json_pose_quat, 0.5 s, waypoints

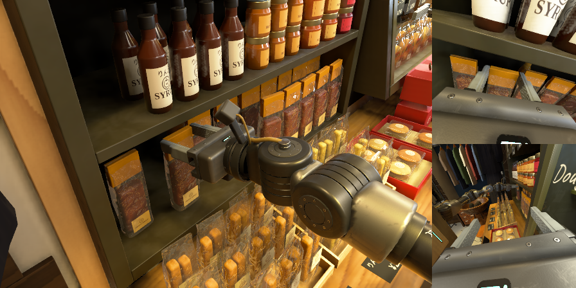R 480 -76 260, 6 100 -7, 100 -6 5, 110. L 659 652 172, 99 7 -12, 7 -100 0, 61. Camera 266 942 476, 61 -57 -55, -71 -71 -4
{"right": {"position": [0.480, -0.076, 0.260], "rotation": [0.455, -0.522, -0.512, -0.508], "gripper": 0.110}, "left": {"position": [0.659, 0.652, 0.172], "rotation": [0.023, -0.749, -0.028, -0.661], "gripper": 0.061}}

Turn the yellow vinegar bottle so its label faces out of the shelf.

{"left": {"position": [0.635, 0.537, 0.172], "rotation": [0.004, -0.749, -0.006, -0.662], "gripper": 0.051}}
